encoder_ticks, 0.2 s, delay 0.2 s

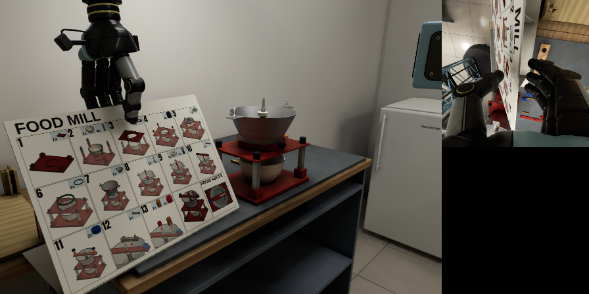R joints -11 44 12 97 -5 48 37, 680 245 263, -15 3 -99, 96 -21 -15, 45, tips 0 -35 176, 30 33 178, 0 33 178, -30 33 178. Torso joints 687. Base. Camera 175 722 393, 47 -83 -29, -87 -50 0
1926,2546,2190,3150,1988,2590,2465,45,0,-35,176,30,33,178,0,33,178,-30,33,178,687,0,0,2048

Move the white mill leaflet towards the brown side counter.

1923,2552,2188,3155,1987,2577,2467,45,0,-35,176,30,33,178,0,32,178,-30,32,178,687,0,0,2048
